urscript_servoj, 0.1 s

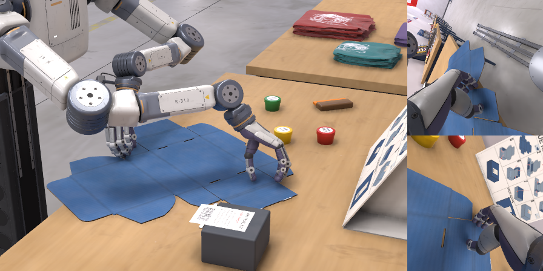R joints 58 11 -65 62 29 -62 17, 704 -54 818, 10 -28 -95, 88 47 -5, 42, tips 15 19 124, 21 77 125, 4 75 125, -12 76 122, -27 78 109. L joints 47 30 -88 128 34 -63 -4, 312 -38 816, 29 4 -96, 9 99 7, 44, tips 14 -20 125, 22 -77 125, 4 -79 126, -12 -76 122, -28 -78 109. Torso joints 693. Base. Camera 1137 -1439 1571, -36 84 -41, 92 39 0
servoj([1.0203, 0.1937, -1.1340, 1.0906, 0.5040, -1.0801, 0.2917]) # right
rq_move(143) # right
set_thumb([0.015, 0.019, 0.124]) # right
set_index([0.021, 0.077, 0.125]) # right
set_middle([0.004, 0.075, 0.125]) # right
set_ring([-0.012, 0.076, 0.122]) # right
set_little([-0.027, 0.078, 0.109]) # right
servoj([0.8231, 0.5185, -1.5315, 2.2383, 0.5964, -1.1074, -0.0635]) # left
rq_move(139) # left
set_thumb([0.014, -0.020, 0.125]) # left
set_index([0.022, -0.077, 0.125]) # left
set_middle([0.004, -0.079, 0.126]) # left
set_ring([-0.012, -0.076, 0.122]) # left
set_little([-0.028, -0.078, 0.109]) # left
set_torso([0.693])
set_base([0.000, 0.000, 0.0000])

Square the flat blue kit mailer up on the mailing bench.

servoj([0.9961, 0.2732, -1.1159, 1.1430, 0.5101, -1.0988, 0.2938]) # right
rq_move(151) # right
set_index([0.021, 0.071, 0.125]) # right
set_middle([0.004, 0.075, 0.126]) # right
servoj([0.8231, 0.6107, -1.5274, 2.2709, 0.6136, -1.0675, -0.0934]) # left
rq_move(148) # left
set_thumb([0.015, -0.019, 0.125]) # left
set_index([0.020, -0.074, 0.125]) # left
set_middle([0.004, -0.074, 0.125]) # left
set_base([0.000, 0.000, -0.0004])
